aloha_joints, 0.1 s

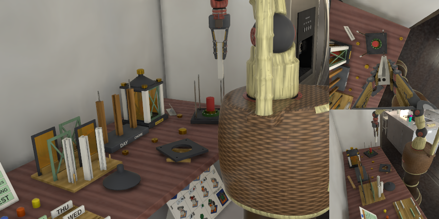R joints 45 21 22 87 1 50 -160, 470 -427 338, 1 0 -100, -91 -42 -1, 22. Torso joints 425. Base. Camera -476 1175 697, 60 -74 -31, -79 -61 -7
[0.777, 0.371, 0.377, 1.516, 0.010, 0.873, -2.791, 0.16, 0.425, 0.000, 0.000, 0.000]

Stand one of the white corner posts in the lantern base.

[0.781, 0.391, 0.376, 1.499, 0.010, 0.871, -2.801, 0.08, 0.425, 0.000, 0.000, 0.000]
